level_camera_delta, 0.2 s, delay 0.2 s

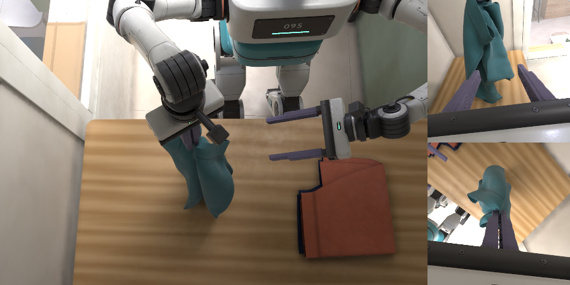R -47 750 197, 0 99 -11, -85 -5 -53, 3. L 143 857 232, -91 42 -4, -4 0 100, 79. Base. Camera 1193, 0 97 25, 100 0 0

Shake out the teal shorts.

R500499500500500500499 L500500500 B500500500
